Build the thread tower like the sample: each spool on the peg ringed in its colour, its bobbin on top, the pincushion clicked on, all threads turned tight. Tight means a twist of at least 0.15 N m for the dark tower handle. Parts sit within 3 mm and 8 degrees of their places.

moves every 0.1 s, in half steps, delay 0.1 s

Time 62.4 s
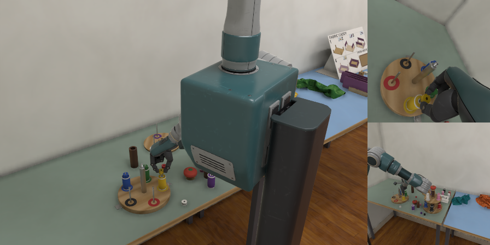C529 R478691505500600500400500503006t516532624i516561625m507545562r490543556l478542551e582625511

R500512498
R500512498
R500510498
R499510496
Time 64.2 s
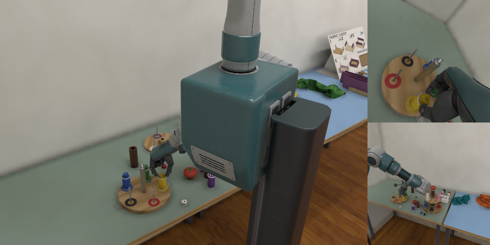C529 R478695505500600500400500503016t516525624i515568626m507545564r490543557l478541553e582627510

R502494498m500500506r500498505l501499504
R502478500m500501504r500501503l501499504
R507466509500506500500m500500502r500501503
R517460532500516500500m500500502r500500502l500500502
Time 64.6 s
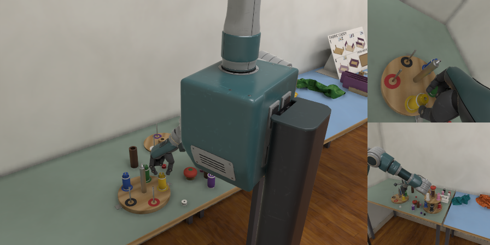C529 R478693506500600500400500503018t515524624i515570626m507545571r490541564l479539558e582626510

R528462552500524500500m500500502
R532468568500532500500r500499501
R537478575500534500500
R538486577500536500500m500499501r500500501
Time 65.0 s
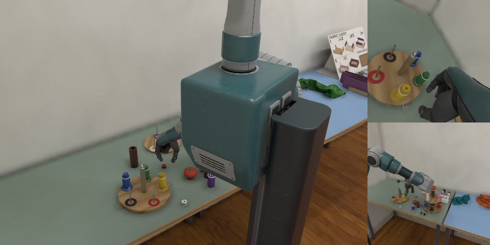C529 R484686518500600500403500522018t515524624i515570626m507544573r490540565l479539560e588620512

R538492577502536500500
R537498573502536500500
R532502566500532500500
R526504551500524500500
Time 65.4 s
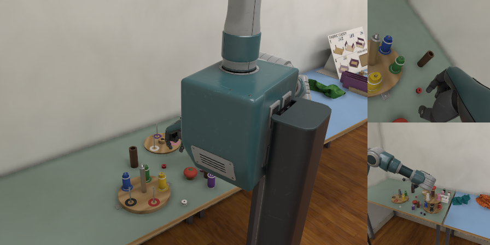C529 R492684534500600500411500546017t515524624i515570626m507543574r490540566l479539560e593615512

R517504532502514500500
R508502513
hold
R499498496500502500500
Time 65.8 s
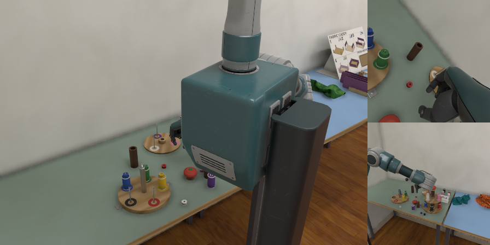C529 R495685540500600500416500554017t515524624i515570626m507543574r490540566l479539560e594614512

hold
hold
B500499501
B500493506
R500500498 B501484514
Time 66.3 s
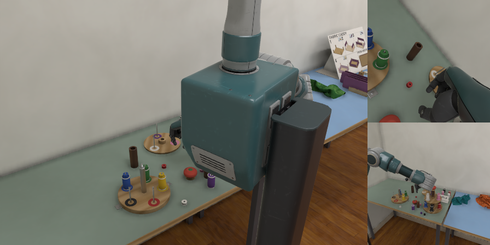C529 R495685540500600500416500554017t515524624i515570626m507543574r490540566l479539560e594614512

B502474522
B503466529
B504460534
B504457538
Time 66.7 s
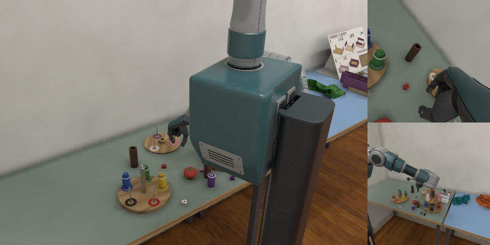C529 R493685545500600500413500550017t515524624i515570626m507543574r490540566l479539560e593614523

B504455539
B504456538
B504459536
B503464532
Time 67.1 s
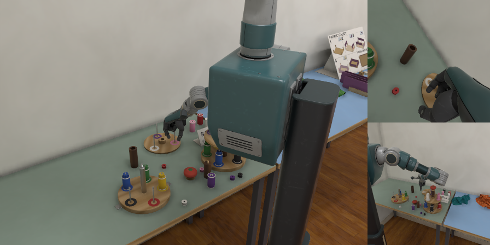C529 R488685555500600500408500540017t515524624i515570626m507543574r490540566l479539560e590614544

B502470526
B502478519
B501488510
hold
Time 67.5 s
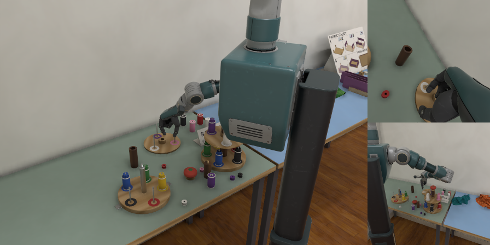C529 R483685562500600500405500532017t515524624i515570626m507543574r490540566l479539560e586614558

hold
hold
hold
hold
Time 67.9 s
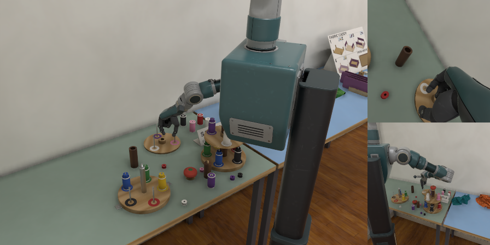C529 R483685561500600500405500532017t515524624i515570626m507543574r490540566l479539560e586614559

hold
hold
hold
R502482502500502500500t500498500i500502500
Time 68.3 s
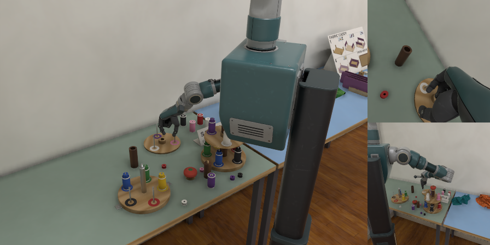C529 R483685562500600500405500532017t515524624i515570626m507543574r490540566l479539560e586614559

R504468514500506500500t500494500i500506500
R510466541500518500500
R516478566500528500500
R519486584500536500500
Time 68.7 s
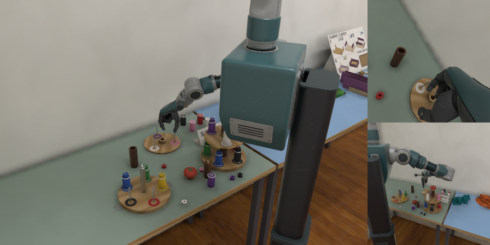C529 R484681566500600500407500537024t515520624i515574626m507543574r490540566l479539560e587611561

R519492590502538500500
R522496592502538500500
R522502592502540500500
R522506592502540500500
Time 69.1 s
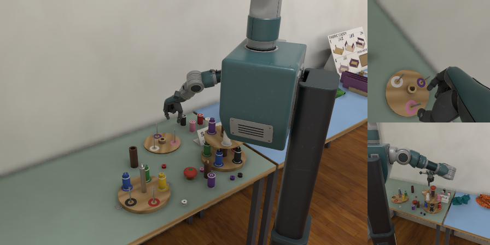C529 R488679585500600500420500560026t515518624i515576626m507543574r490540566l479539560e588609561

R520510592502540500500
R520514592500538500500
R522520592500538500500
R522524592502538500500
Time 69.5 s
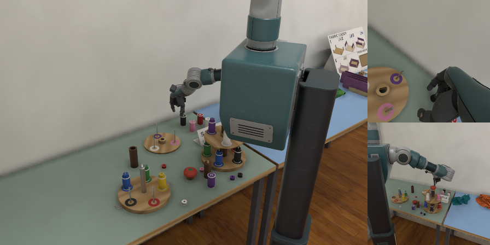C529 R492681605500600499440500580026t515518624i515576626m507543574r490540566l479539560e584613560

R519528590502540500500
R519532588502538498500
R518536582502536498500
R512538557502524500500
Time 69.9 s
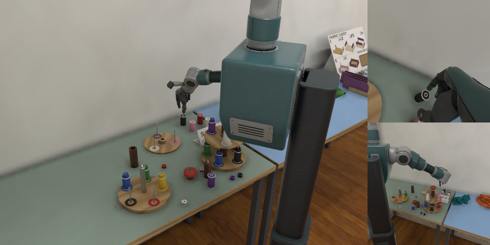C529 R496687624500600499465501594026t515518624i515576626m507543574r490540566l479539560e575620559

R506536527504514499500
R503520508
hold
R502498498
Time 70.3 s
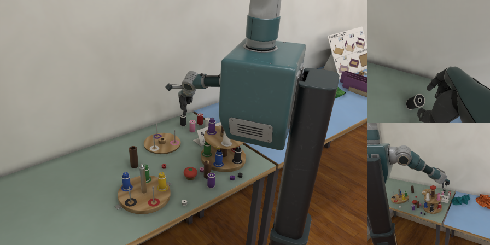C529 R498695633500600500477501597026t515518624i515576626m507543574r490540566l479539560e567624557

hold
hold
R500510498
R500526498
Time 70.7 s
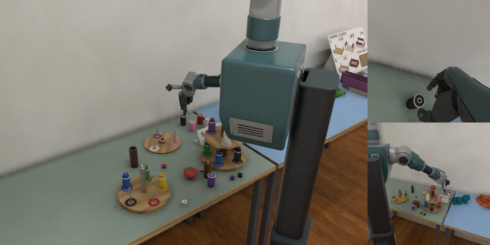C529 R498695633500600500477500597026t515518624i515576626m507543574r490540566l479539560e567624557

R500538498
R502542498
R501536496
R501524496
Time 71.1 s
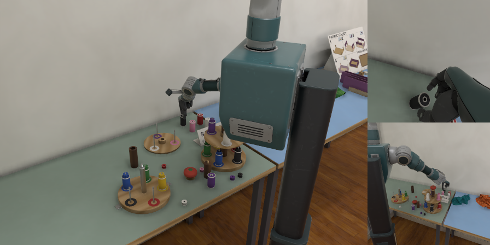C529 R498702633500600500477500597026t515518624i515576626m507543574r490540566l479539560e563627555

hold
hold
hold
R502498498
Rt500504500i500497500
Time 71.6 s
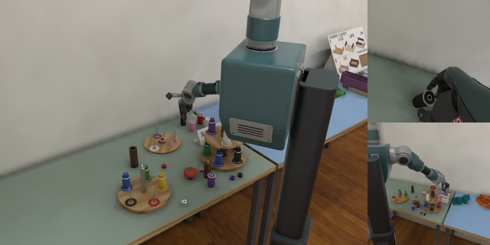C529 R498705633500600500477500597026t515518624i515576626m507543574r490540566l479539560e561628555

Rt500506500i500495500
Ri500495500
Rt500505500i500494500
Rt500504500i500494500
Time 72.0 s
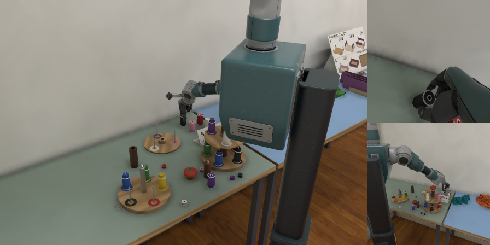C529 R498705633500600500477500597019t515524624i515571626m507543574r490540566l479539560e560628555

Rt500504500i500494500
Rt500504500i500494500
Rt500502499i500496499
Rt500507498i501492497m500500498r500500498l500500498
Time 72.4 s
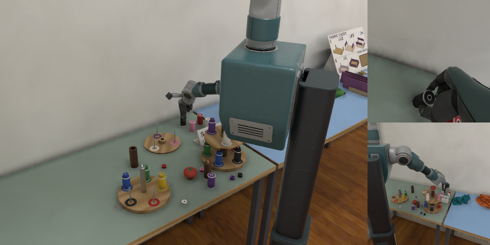C529 R498705633500600500477500597014t515526625i515567626m507543574r490540566l479539560e560628555

Rt501512497i502488496m500500497r500500497l501500497
R501494496t501514497m500500497
R497480492m500500497r500500497l501501497
R486466490500498500500i501488497m500500497r500500497
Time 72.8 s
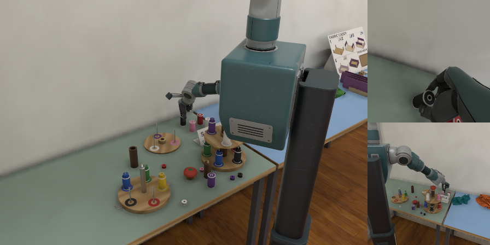C529 R498705633500600500477500597013t515527624i516565625m507543571r490540563l479539557e561628555

R462454477500496500500m500500497l500500498e496486511
R434448463500492500500m500500497r500500497l500500498
R418446453500490500500
R413446448500490500500m500500497r500501497l500501498
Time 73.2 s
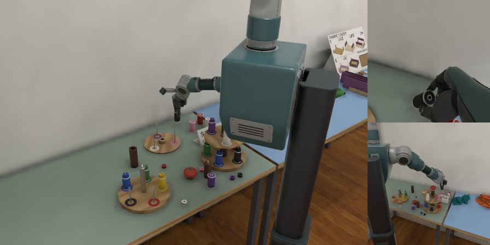C529 R488696628500600500473500596013t516527624i515566625m507544567r490540560l479540554e561626556

R415444446498490500500
R417442444498488500500m500500497r500501498l500501498
R418446439500488500500
R420452435500488500500
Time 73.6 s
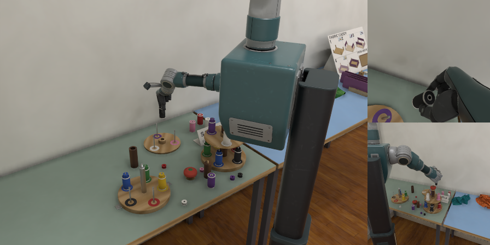C529 R470685617500600500466500594013t516527624i515566625m507544564r490541557l478541552e554626556

R419468429500486500500t500512497m500501499r499501499l500501499
R420482423500486500500
R423492416500486502500
R426494412500484502500e455508480
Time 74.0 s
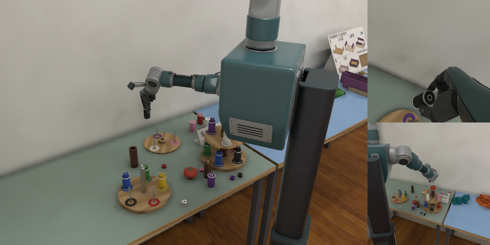C529 R453679603500600500457500590013t515527624i515566625m507544563r490542556l478542551e544627553

R434494407500484500500e459508480
R439494404500484500500e462510477
R449494398500484500500e468514474
R454494396500484500500e472512476
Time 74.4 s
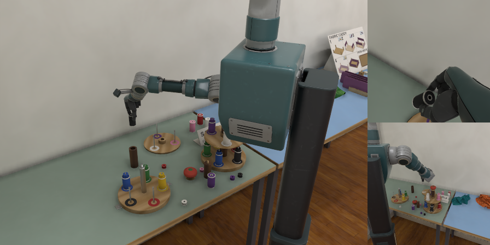C529 R439678584500600500447500585013t515527624i515566625m507545563r490542556l478542551e536629548

R464494390500484500500
R471492387498484500500
R483494385498484500500
R491494386500484500500
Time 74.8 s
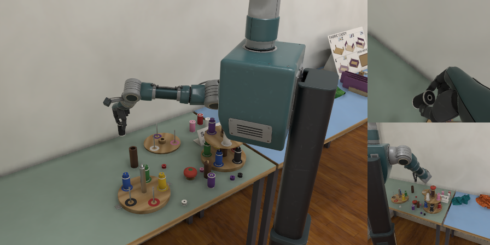C529 R432677562500600500438500578013t515527624i515566625m507545563r490542556l478542551e532633543

R499494385500484500500
R505492386500484500500
R513496385500484500500e503518479
R520494386500484500500
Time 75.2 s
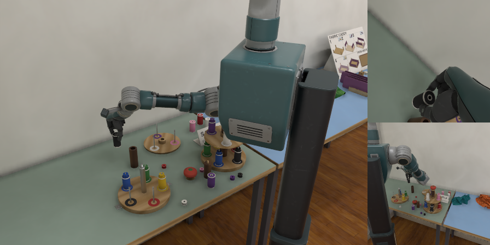C529 R431676538500600500429500570013t515527624i515566625m507545563r490542556l478542551e531638537

R528496387498486500500
R532494390498486500500
R538496391500486498500
R541496393500488498500
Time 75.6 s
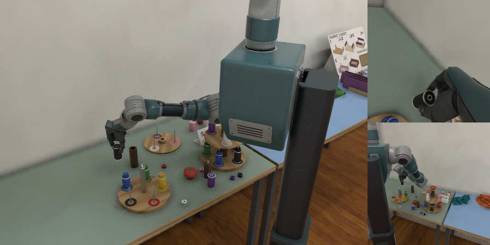C529 R437675515499600500422500562013t515527624i515566625m507545563r490542556l478542551e533642532

R545500392500488500500e506520473
R547500396500488500500
R547502408500488500500
R541508423500490500500
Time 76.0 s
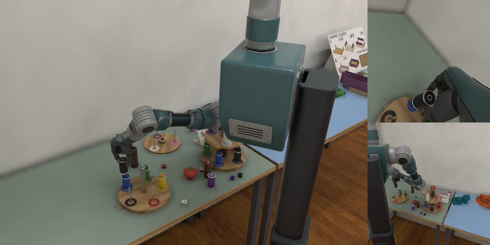C529 R446675494500600500417500556013t515527624i515566625m507545563r490542556l478542551e534647526

R527522450
R512530474500498498500
R503522492
hold
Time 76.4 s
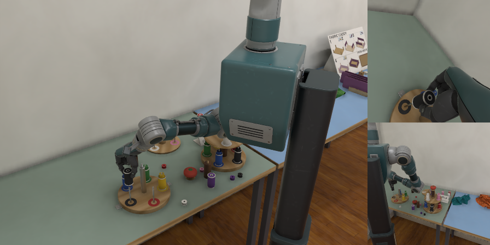C529 R451680485500600500415500553013t515527624i515566625m507545563r490542556l478542551e537650522

hold
hold
R502508498
R500518498
R500526498
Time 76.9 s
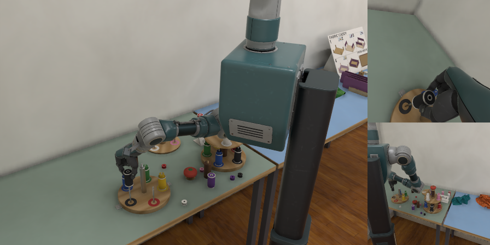C529 R451680485500600500415500553013t515527624i515566625m507545563r490542556l478542551e537650521

R500530498
R502544498e510502501
R502558498e512502498
R502566498e514504496
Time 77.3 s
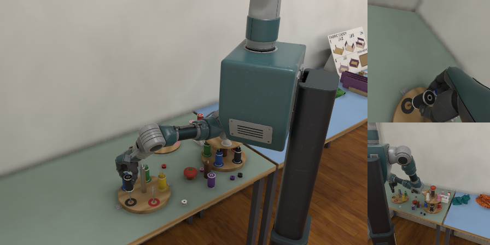C529 R451687485500600500415500552013t515527624i515566625m507545563r490542556l478542551e539651521

R501564496
R501548496
R502526498
R502510498
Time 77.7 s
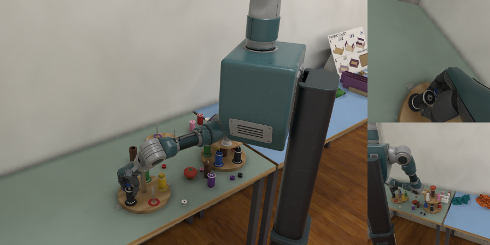C529 R451700485501600500415500552013t515527624i515566625m507545563r490542556l478542551e541652519

hold
hold
Rt501509498i502491498r500501499
R500498498t500503499i500497499r500501500
